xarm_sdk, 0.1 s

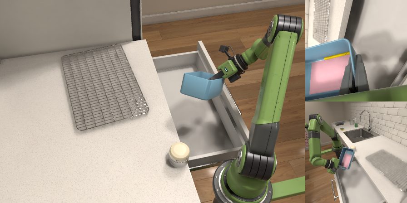R 392 -19 944, 9 72 -68, 52 -62 -59, 2. Camera -287 337 1748, 62 -15 -77, -22 -97 0
arm.set_servo_cartesian([391.7, -19.1, 943.5, -139.4, -25.6, 19.6])
arm.set_gripper_position(16)

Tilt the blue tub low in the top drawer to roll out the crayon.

arm.set_servo_cartesian([395.7, -25.4, 935.6, -148.8, -24.8, 25.7])
arm.set_gripper_position(4)
